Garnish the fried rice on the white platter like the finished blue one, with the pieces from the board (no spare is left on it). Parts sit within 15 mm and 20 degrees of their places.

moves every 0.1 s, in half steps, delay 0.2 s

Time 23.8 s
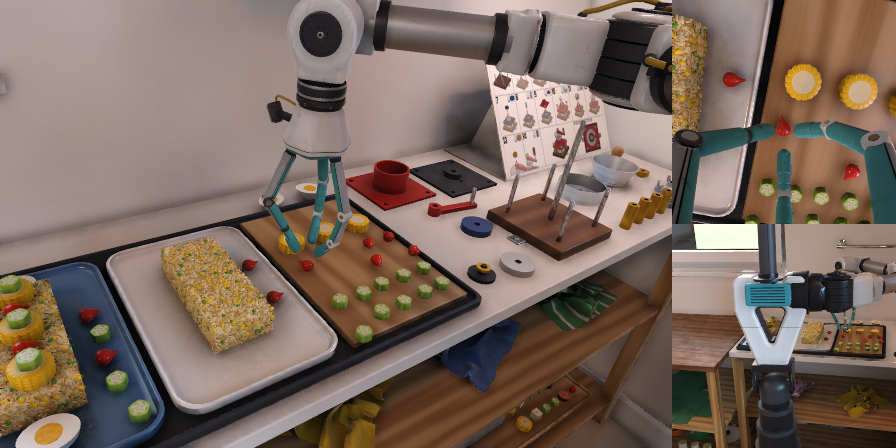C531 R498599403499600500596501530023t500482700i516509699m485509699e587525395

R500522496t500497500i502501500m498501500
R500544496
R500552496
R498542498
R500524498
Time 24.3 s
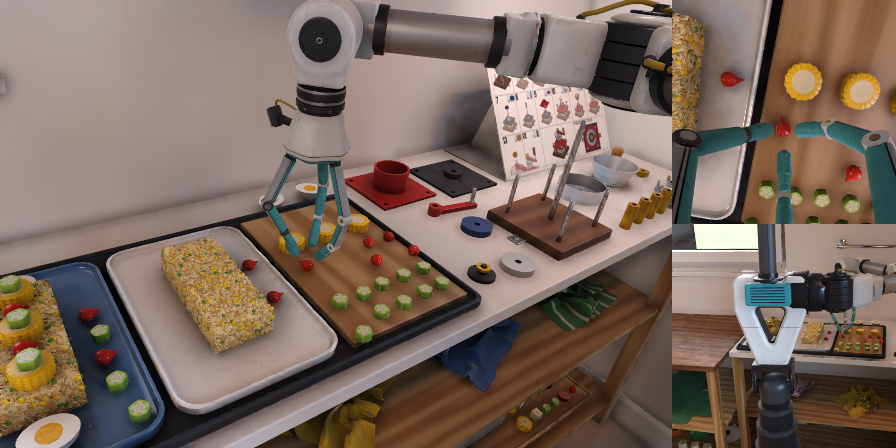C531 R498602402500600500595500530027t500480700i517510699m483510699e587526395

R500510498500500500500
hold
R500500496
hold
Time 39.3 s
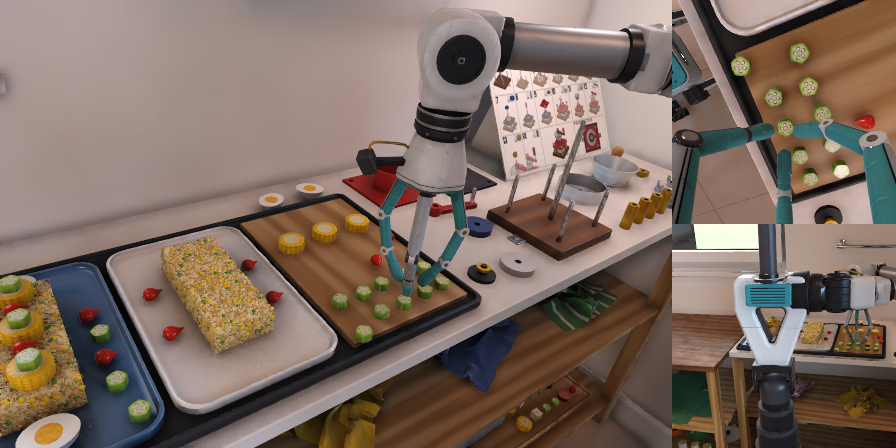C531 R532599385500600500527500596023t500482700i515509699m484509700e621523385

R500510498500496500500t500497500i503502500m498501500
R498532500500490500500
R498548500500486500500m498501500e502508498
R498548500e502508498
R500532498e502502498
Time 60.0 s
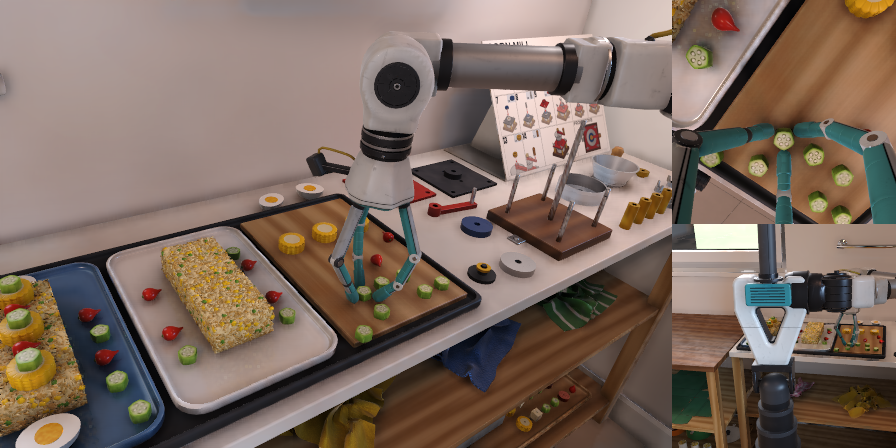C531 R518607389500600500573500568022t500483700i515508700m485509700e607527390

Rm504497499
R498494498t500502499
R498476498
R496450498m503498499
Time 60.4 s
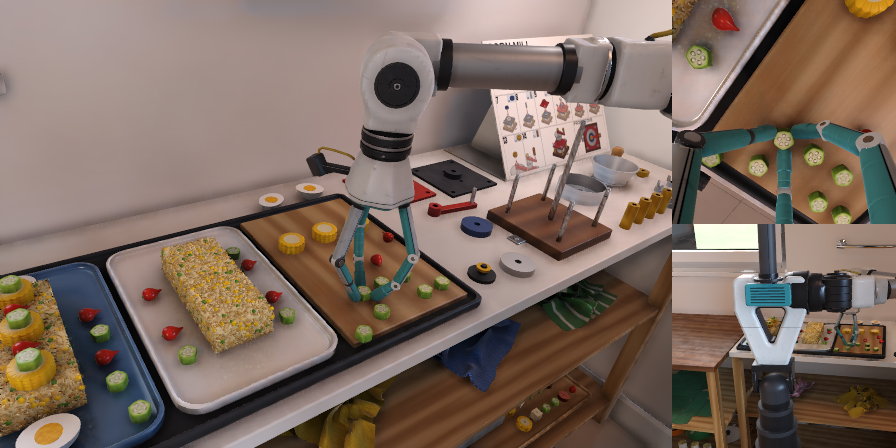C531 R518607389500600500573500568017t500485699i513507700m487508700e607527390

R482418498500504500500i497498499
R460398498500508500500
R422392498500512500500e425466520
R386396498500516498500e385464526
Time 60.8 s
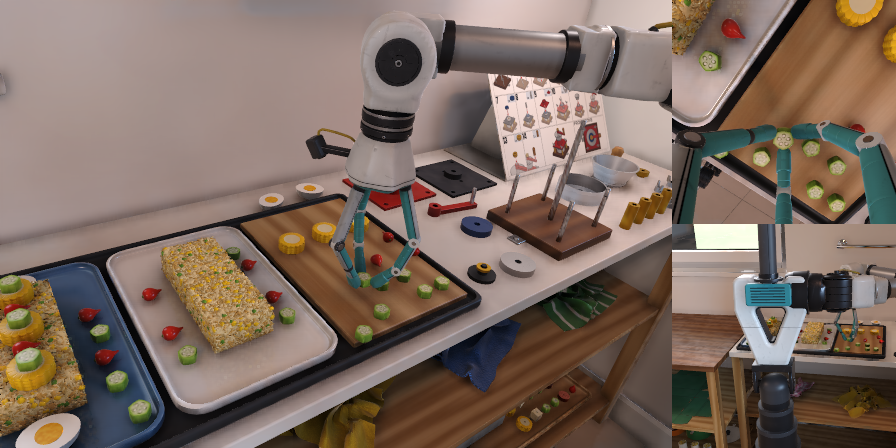C531 R517599389499600500574501567017t500485699i513507700m487507700e606526391

R356410497500518498500
R337426497502518498500
R327444496502518500500
R324460495502518500500
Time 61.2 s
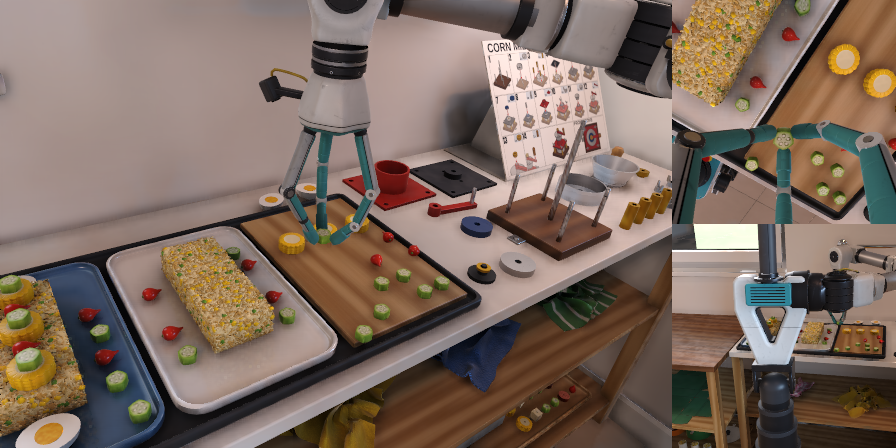C531 R496583389500600499580500560017t500485699i513507700m487507700e584519395

R322476495502518502500
R321494497502518502500
R325518498502518502500
R335542499502518502500
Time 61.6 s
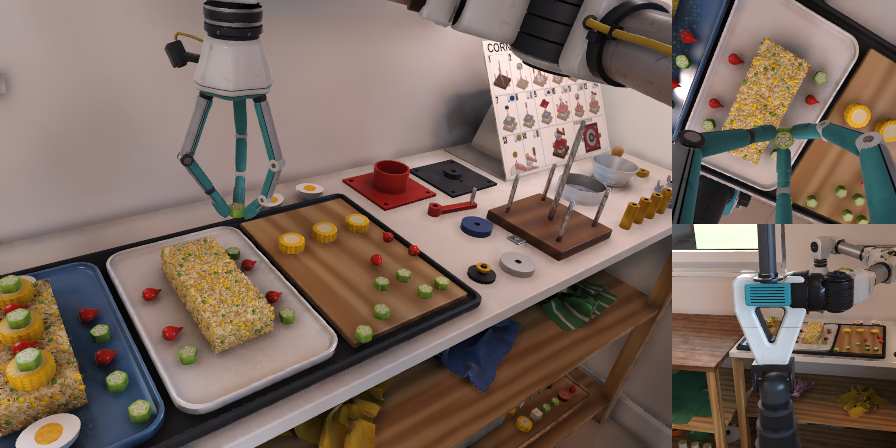C531 R472578389501600499585500553017t500485699i513507700m487507700e562517394

R371564499502516502500
R414580499502514502500
R456592499
R484598498
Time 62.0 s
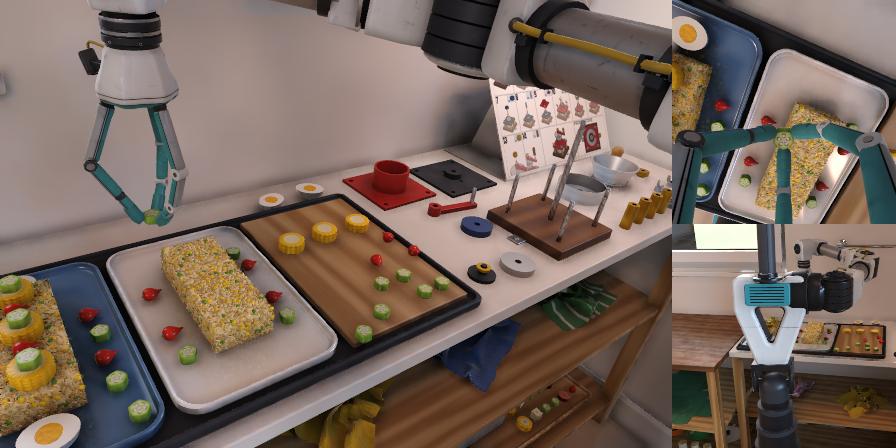C531 R447585389501600499590500545017t500485699i513507700m487507700e537518387

R496598498
R500590498
R500570498
R500546498
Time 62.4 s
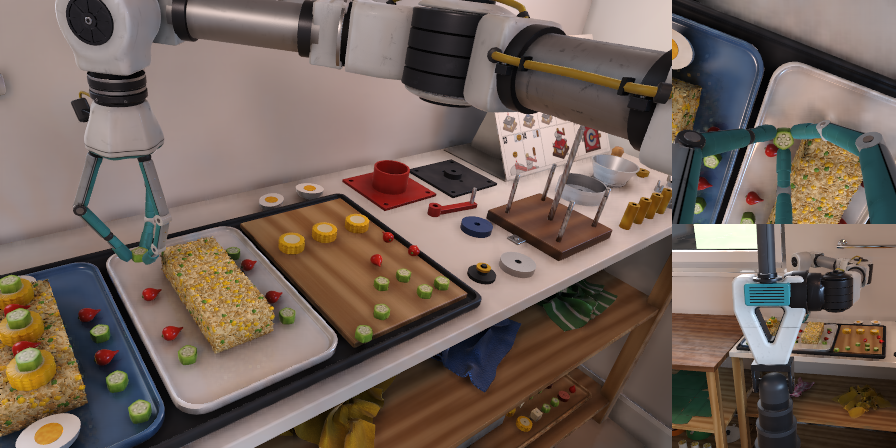C531 R443600389500600499591500542017t500485699i513507700m487507700e532525384

R500524498
hold
R500502496
hold
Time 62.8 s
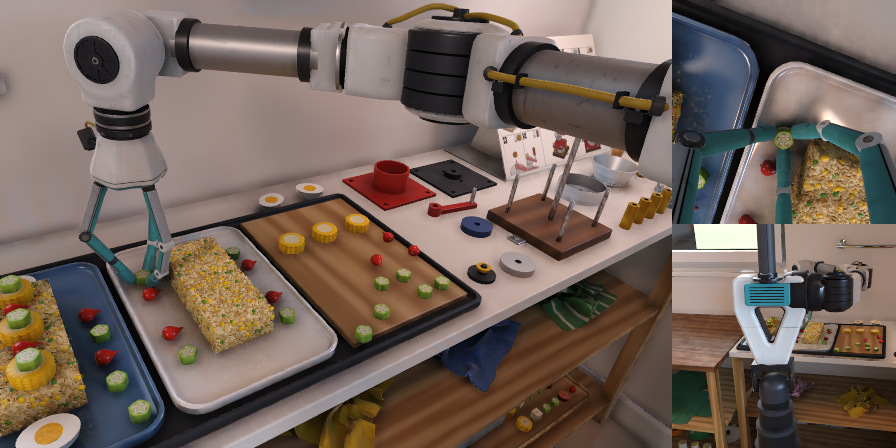C531 R443608390500600500591500542017t500485699i513507700m487507700e532530383

hold
Rt500501500i499499499m502499499
Rt500499500i499500500m500499500
Ri501501500m499500500
Rt500498500i502501500m498501500
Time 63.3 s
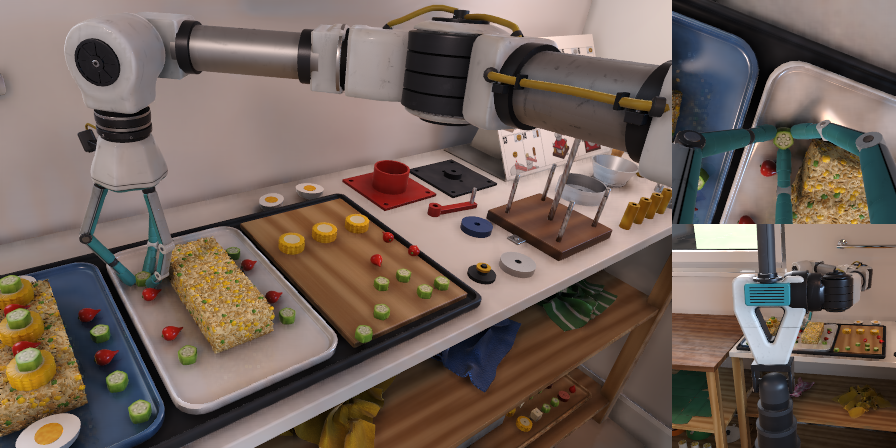C531 R443608390500600500591501542017t500485699i513507699m487507700e532530383

Ri502501500
hold
R500488498i501501500m499501500
R500468498
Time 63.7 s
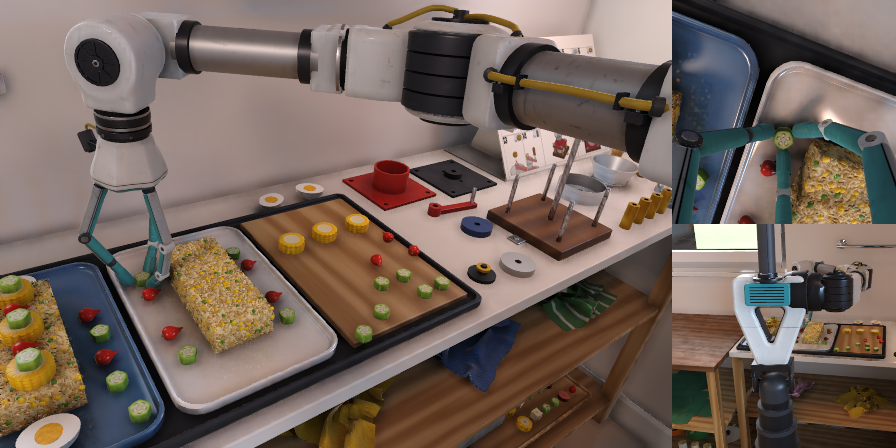C531 R443608390500600500591501542021t500483699i515508700m485508700e532530383

R500444498
R500422496
R521420494500502500500
R555436492500506500500
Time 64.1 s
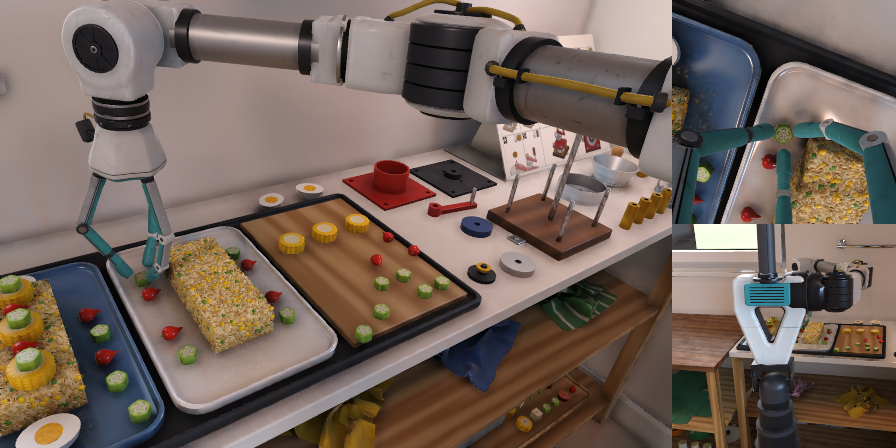C531 R443604389500600500591501542023t500482699i516509700m484509700e532528384

R598460488498510500500
R632476486496514502500
R653484482494516501500
R661490481492518501500
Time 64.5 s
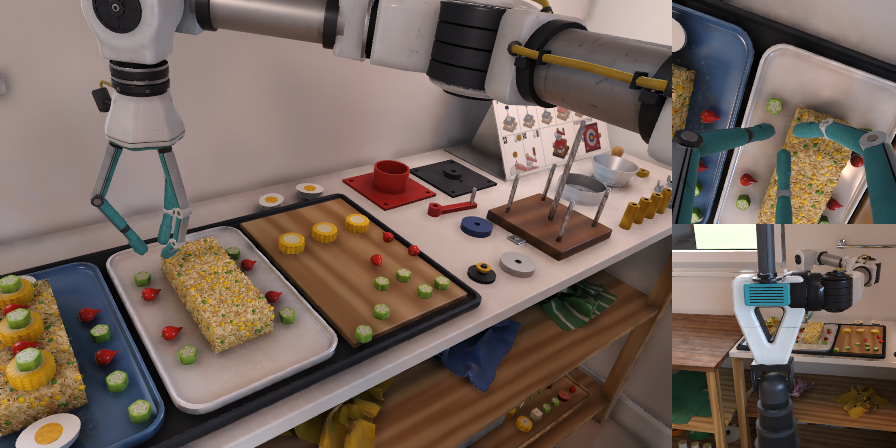C531 R455594388499600499592501538023t500482699i516509700m484509700e545524390

R663494479492518499500e660504527
R663500479492518499500e661500517
R663506479492518499500e662502505
R663510479492518499500
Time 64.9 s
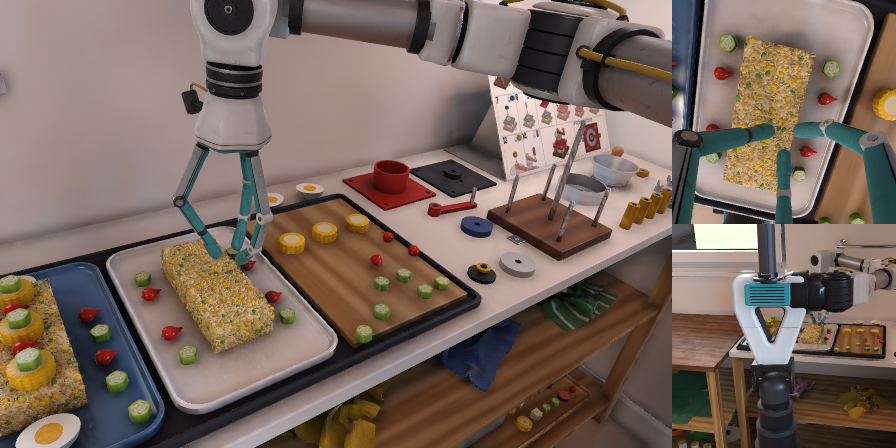C531 R477593386497600497595504530023t500482699i516509700m484509700e564525394

R663514479492518499500
R661518481492518499500
R649520481494516499500
R626520483494514499500
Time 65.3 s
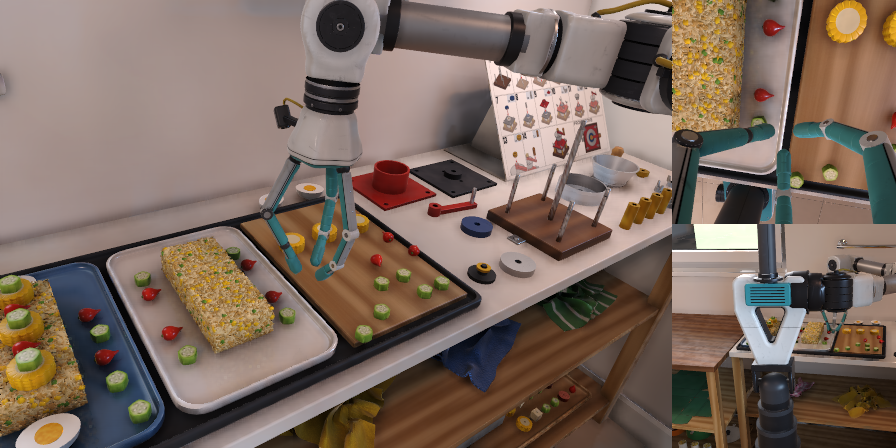C531 R506595383496600493598505519023t500482699i516509700m484509700e597525393

R590516485496510500500
R551510489
hold
hold
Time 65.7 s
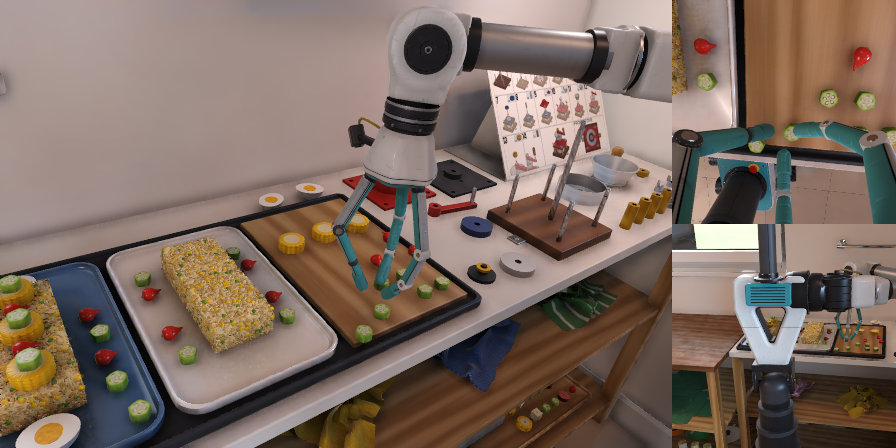C531 R522598381495599491599506513023t500482699i516509700m484509700e613525388

R500498498
hold
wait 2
R500522496t500497500i502502500m497502500
R498544496500502500500
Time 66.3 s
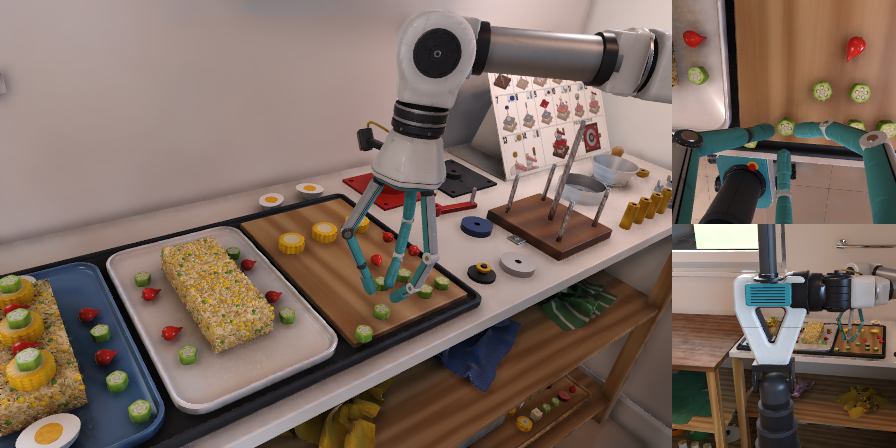C531 R524599380496599490599506512023t500482699i516509700m484509700e615525387

R498552496i502501500m498501500
R498542496t500499500
R500524496
hold
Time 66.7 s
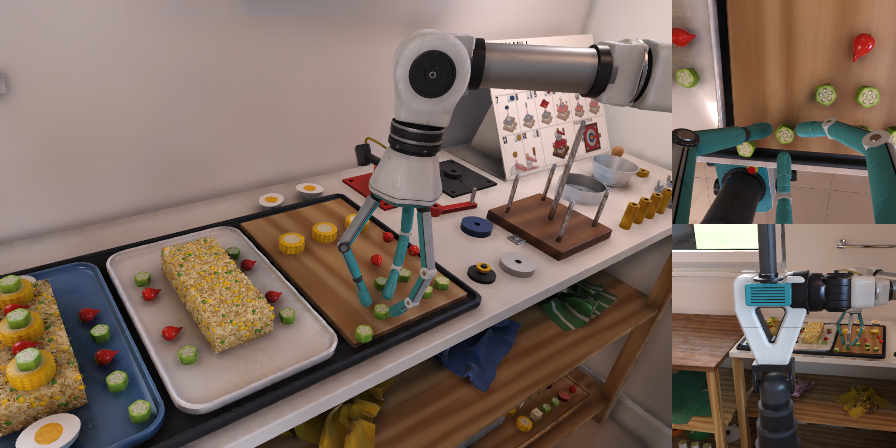C531 R523605380496599490599505512029t500480699i518510700m482510700e615527387

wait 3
Ri501501500
Rt500505500i496498500m505497500
hold
Rt500505500m505497500
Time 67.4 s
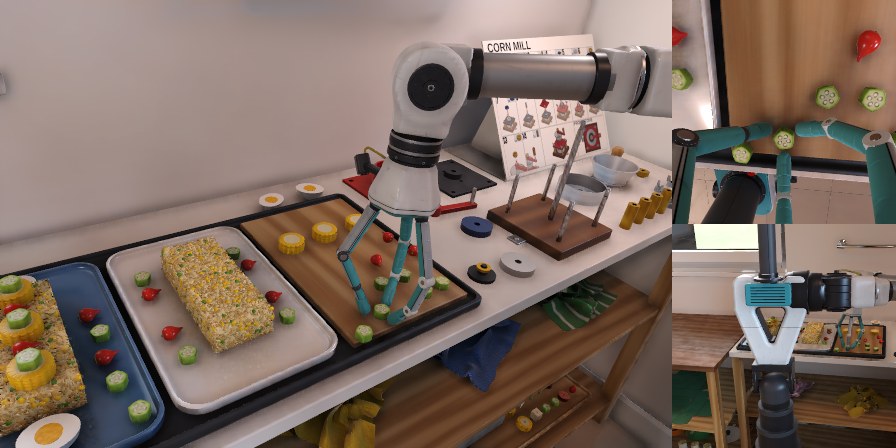C531 R524607380496599490599506511029t500479699i518510699m482510700e615528387

Rt500505500i496498500m504498500
Rt500503499i497498499m504498498
Rt500502499
R498486498
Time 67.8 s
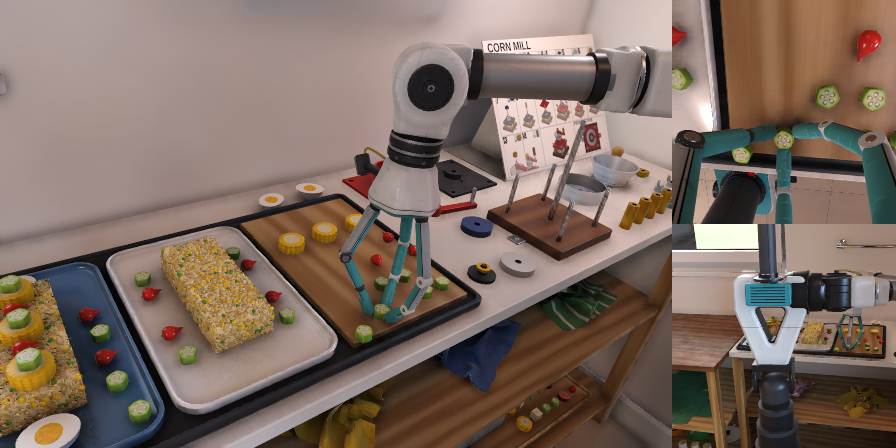C531 R524607380496599490599506511018t500485700i514508699m487508700e615528387

R500464500i497499499m503498499
R481446506500508500500m502498500
R448442515502520500500
R407452524502536498500e414492531
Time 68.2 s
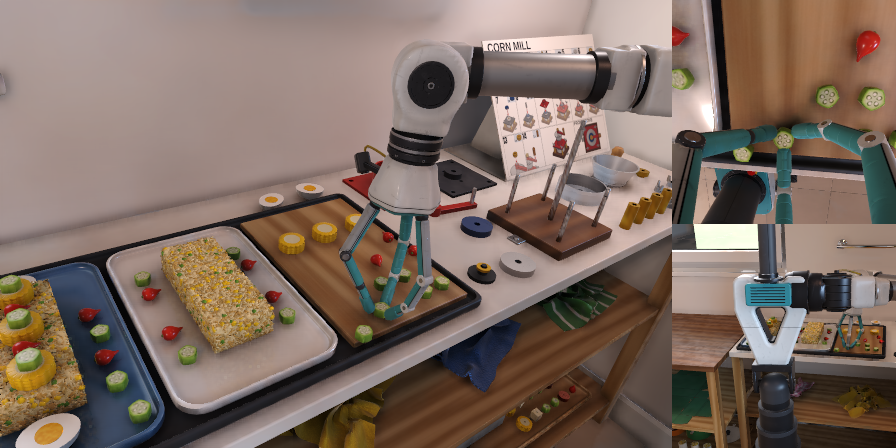C531 R524605380495599490599506511017t500485699i514508699m488507699e615527387

R372466533500548498500e386498536
R351480539500556498500e366500534
R341492540500560500500e358506527
R351506537502556500500
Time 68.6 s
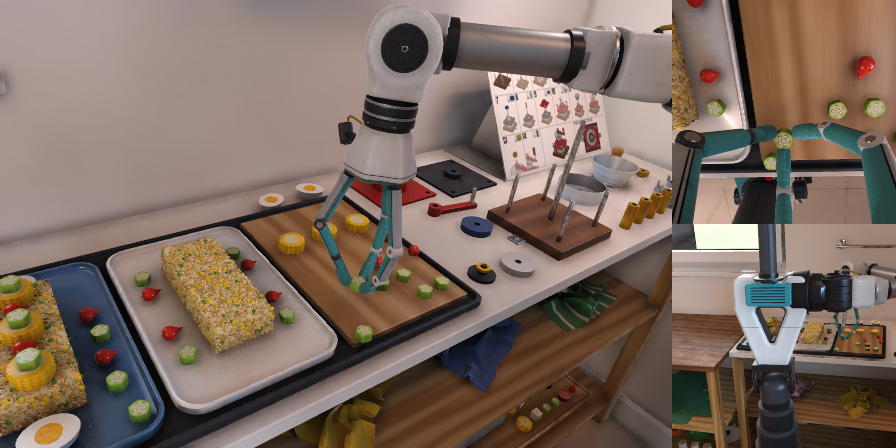C531 R512598384495599491600505496017t500485699i513508699m487507700e604526391

R374516531502550502500
R409530521502536502500
R449546511502522502500i498498499m504499499
R478554502
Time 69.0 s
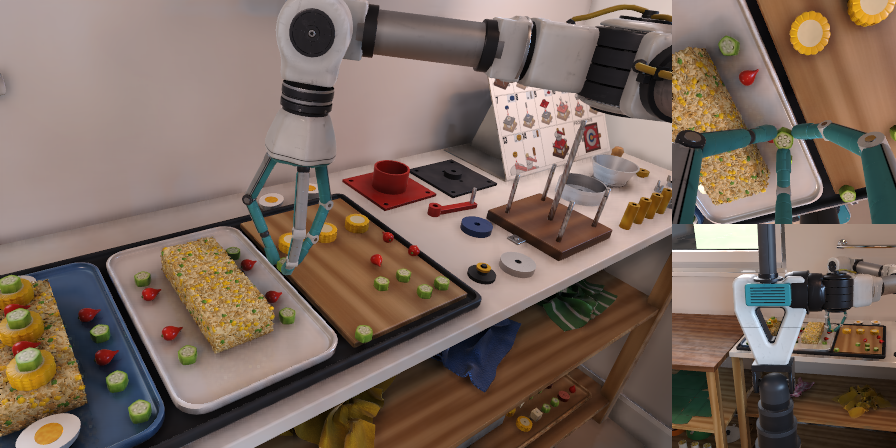C531 R489598390493599493594504466017t500485699i513508699m487507700e582527395

R492548499
R498532498
hold
hold
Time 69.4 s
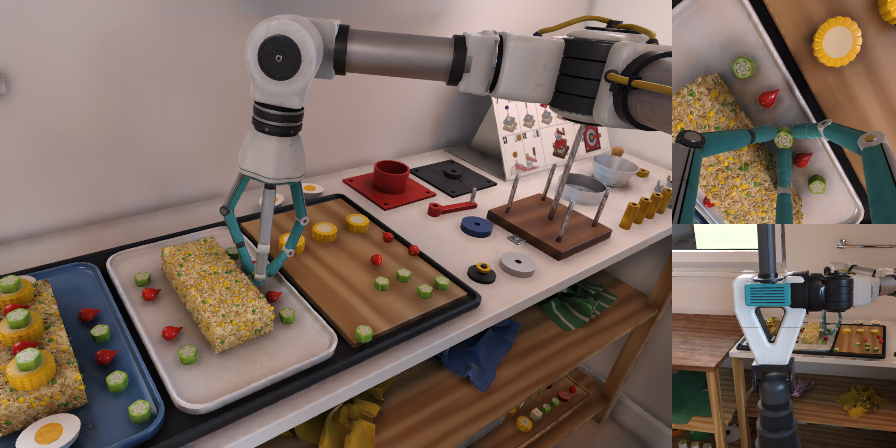C531 R482606392492599494590505457017t500485699i514507699m488507700e577531395

hold
hold
Ri497499499m502498499
Rt500501500i499500500m501499500
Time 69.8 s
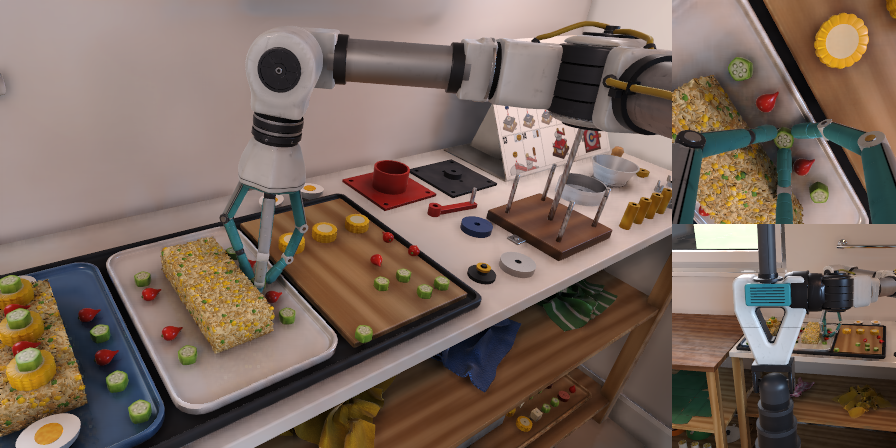C531 R482608392491599494590505457017t500485699i514507699m488508700e577532395

Rt500499500i501500500m499500500
Rt500498500i502501500m499501500
Rm499501500
Rm499501500
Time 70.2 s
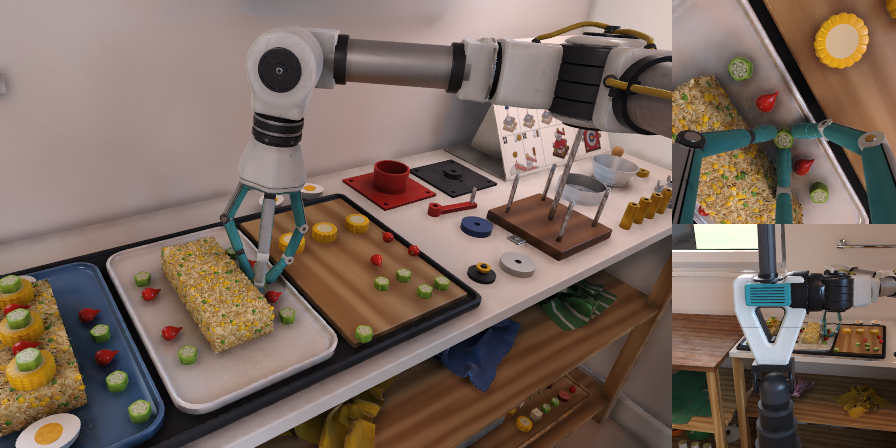C531 R482608392491599494590505457019t500484699i514508699m487508700e577532395

R500494496
R500474498
R506454499502496500500m499501500
R536446500504476496500t500499500
R574452502509450493500
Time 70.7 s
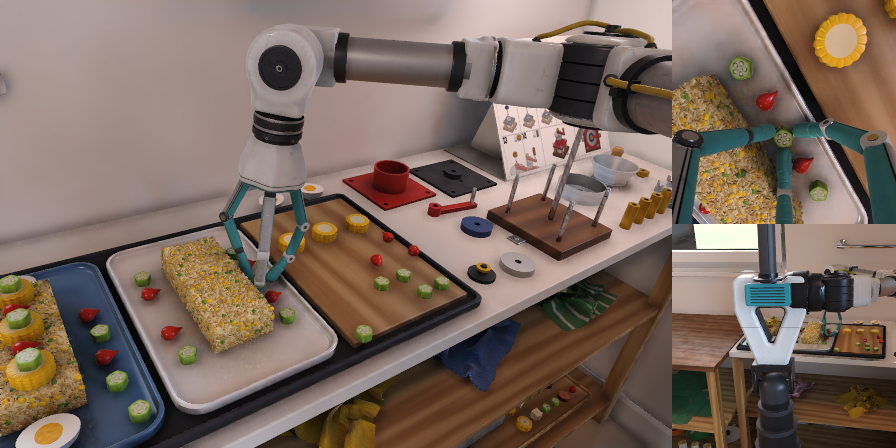C531 R482607392491599494590505457021t500483699i516508699m486509700e577531395

R612464504511424489500
R638474505514408485500
R652480506512398483500
R652488504510398481500e609474481
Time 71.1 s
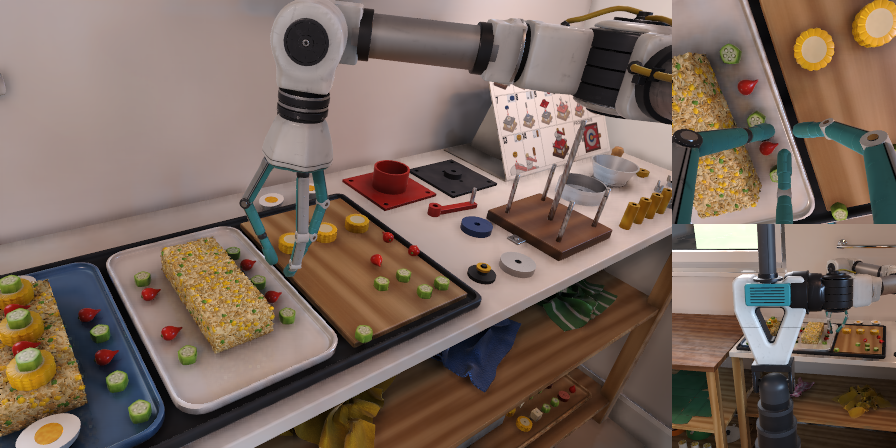C531 R494600393496600497598504483023t500482699i516508699m485509700e583527395

R636494504506408481500
R610500502504424482500
R570502499501450488500
R536502498501474492500
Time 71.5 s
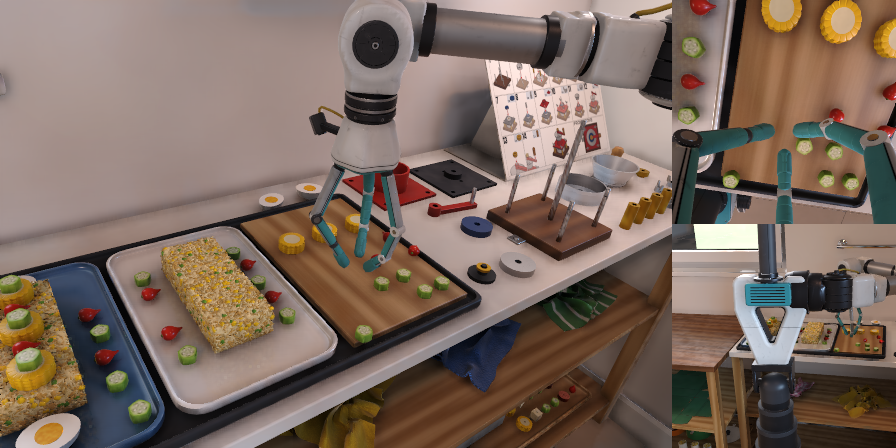C531 R518598395505600503593494535023t500482699i516508699m485509700e601523392

hold
R502498498
hold
hold
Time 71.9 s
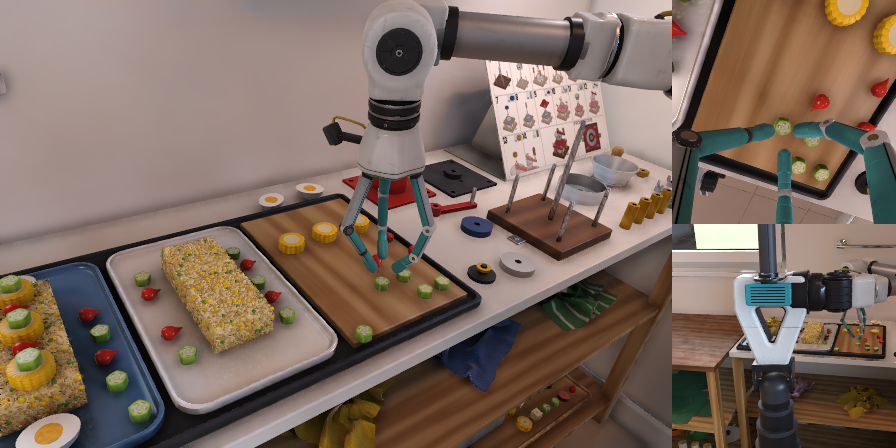C531 R524599395509599505586490550023t500482699i516508699m485509700e606523391

R500520498500502500500t500497501i503502501m497501500
R502542498
R502552498t500497500
R502542498
R500524498
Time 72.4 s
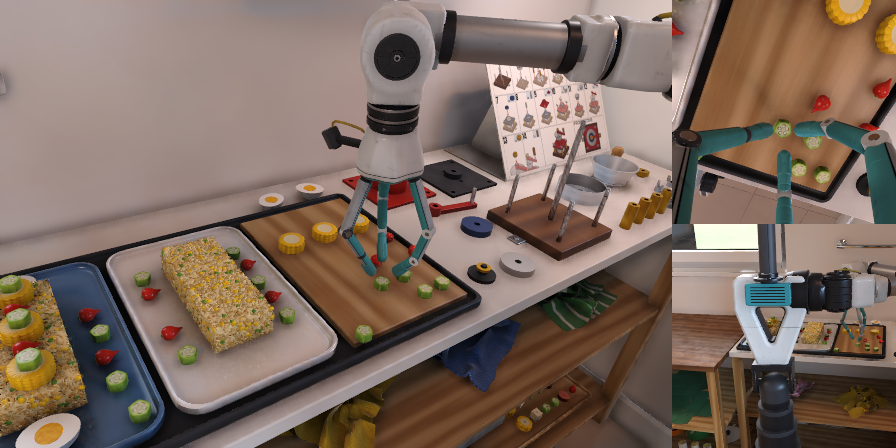C531 R524601395509599505586490550027t500480700i518510700m483510700e606524391

hold
hold
hold
hold
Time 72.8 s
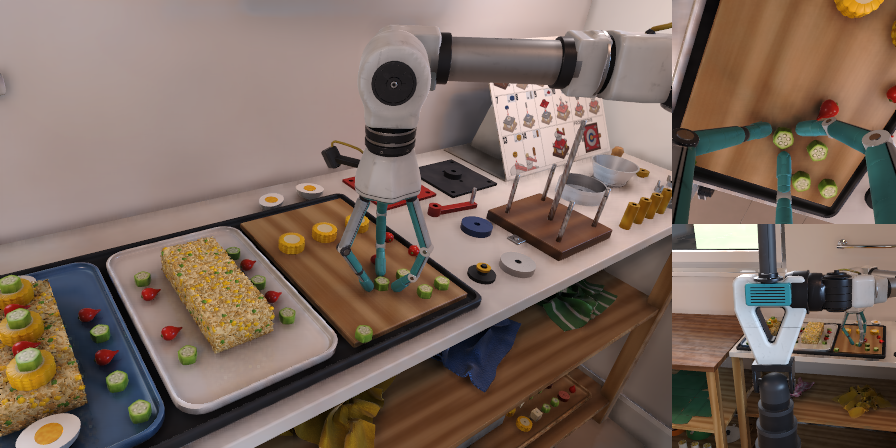C531 R525607395509599505586490549029t500479699i518510700m482510700e606525391

Rt500505500i495497500m505497500
hold
Ri495497499m505497499
Rt500505500i496498499m504498499
Rt500503499i495498498m504498498
